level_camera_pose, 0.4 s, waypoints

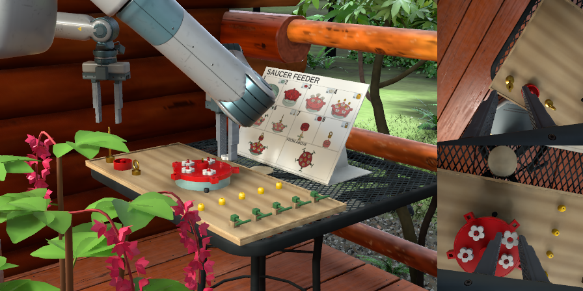R 25 469 1596, 1 100 0, 64 -1 -77, 33. L -322 416 1781, 0 100 0, 98 0 -20, 49. Camera 1292, 0 27 96, 100 0 0
R506617649501600500564499423033 L420604695500600500598500480049

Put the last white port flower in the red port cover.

R502617651500600500562500421021
